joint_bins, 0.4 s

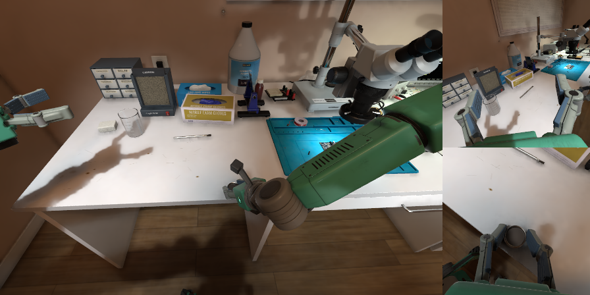R joints 100 13 50 124 19 58 111, 440 2 20, 60 41 -69, 57 -82 1, 38. L joints 119 110 62 140 83 11 4, 427 376 293, 84 -53 -7, -53 -85 6, 116. Torso joints 231. Base. Camera 124 11 489, 71 7 -70, 9 -100 0

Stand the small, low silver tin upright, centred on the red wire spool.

149 142 127 123 150 116 126 51 128 128 127 128 128 127 128 255 129 128 128 128
